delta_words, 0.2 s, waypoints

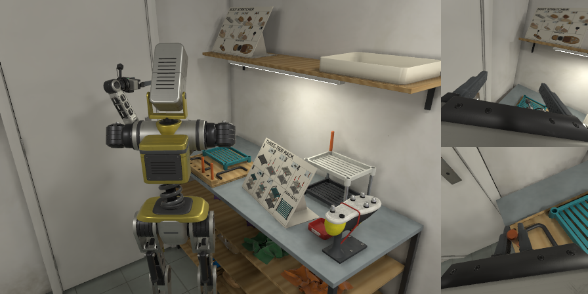R -232 767 1910, -26 67 70, 94 0 35, 15. L -420 339 1735, 47 7 88, 88 7 -47, 110. Base. Camera 914, -1 38 92, 100 3 0

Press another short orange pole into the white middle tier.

R right 28 up 37 near 16 cw 2 close 15 L right 0 B500500500
